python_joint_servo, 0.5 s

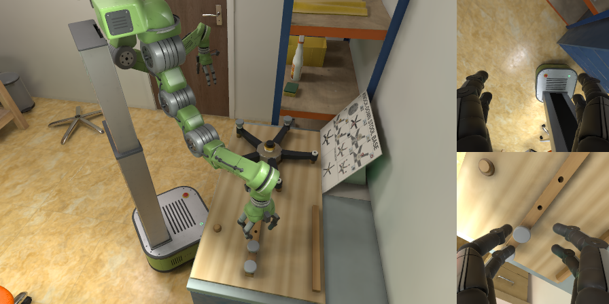R joints 80 15 30 64 124 143 46, 163 -679 130, 0 1 -100, 100 -5 0, 59, tips 19 -37 147, 18 37 147, -18 37 146, -18 -37 147. L joints 13 -31 73 67 125 142 -158, 427 274 142, 0 0 -100, 0 -100 0, 126, tips 18 74 147, 18 -74 147, -18 -74 147, -18 74 147. Torso joints 831. Base. Camera -160 -1105 991, 33 64 -70, 88 -48 -2
right.servo_j([1.405, 0.269, 0.527, 1.122, 2.165, 2.497, 0.804])
right.gripper.move(0.059)
right.move_thumb(0.019, -0.037, 0.147)
right.move_index(0.018, 0.037, 0.147)
right.move_middle(-0.018, 0.037, 0.146)
right.move_ring(-0.018, -0.037, 0.147)
left.servo_j([0.223, -0.532, 1.283, 1.168, 2.174, 2.480, -2.762])
left.gripper.move(0.126)
left.move_thumb(0.018, 0.074, 0.147)
left.move_index(0.018, -0.074, 0.147)
left.move_middle(-0.018, -0.074, 0.147)
left.move_ring(-0.018, 0.074, 0.147)
torso.move(0.831)
base.move(0.000, 0.000, 0.000)

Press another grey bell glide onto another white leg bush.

right.servo_j([1.463, 0.383, 0.352, 1.067, 2.331, 2.261, 0.938])
right.gripper.move(0.058)
right.move_index(0.018, 0.038, 0.147)
right.move_middle(-0.018, 0.037, 0.147)
right.move_ring(-0.018, -0.038, 0.147)
left.servo_j([0.224, -0.532, 1.282, 1.168, 2.174, 2.479, -2.763])
